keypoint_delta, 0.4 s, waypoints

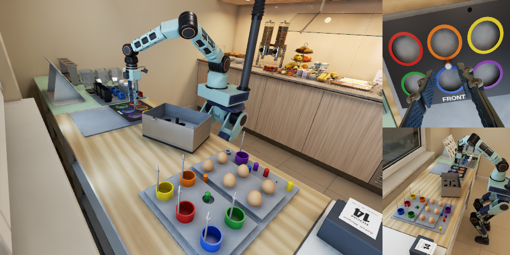R -327 404 1148, -1 100 0, 74 1 -67, 42. Base. Camera 491, 3 45 89, 100 -7 0

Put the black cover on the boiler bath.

R504519500508500492494500506 B500500500
